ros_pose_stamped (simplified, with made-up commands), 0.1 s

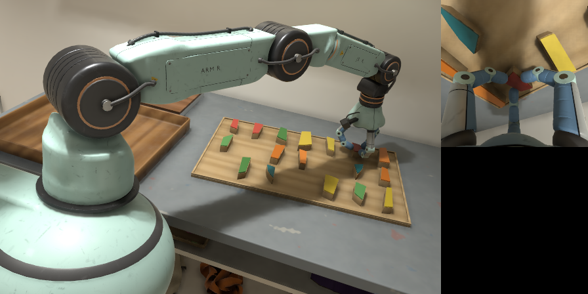R 567 -436 27, 6 -5 -100, 90 44 3, 26, tips 0 -21 131, 19 9 132, -19 9 133. Base. Camera -524 -368 600, 82 25 -51, 35 -93 10
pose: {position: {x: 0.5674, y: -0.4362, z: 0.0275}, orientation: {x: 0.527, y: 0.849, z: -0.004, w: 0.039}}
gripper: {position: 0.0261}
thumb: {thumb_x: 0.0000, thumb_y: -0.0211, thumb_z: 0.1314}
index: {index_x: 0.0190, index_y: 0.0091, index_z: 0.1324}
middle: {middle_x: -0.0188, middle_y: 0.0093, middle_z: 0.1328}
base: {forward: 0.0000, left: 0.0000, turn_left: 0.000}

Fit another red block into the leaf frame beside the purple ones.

pose: {position: {x: 0.5667, y: -0.4351, z: 0.0446}, orientation: {x: 0.527, y: 0.849, z: -0.004, w: 0.039}}
gripper: {position: 0.0111}
thumb: {thumb_x: 0.0000, thumb_y: -0.0198, thumb_z: 0.1306}
index: {index_x: 0.0120, index_y: 0.0081, index_z: 0.1294}
middle: {middle_x: -0.0122, middle_y: 0.0071, middle_z: 0.1290}
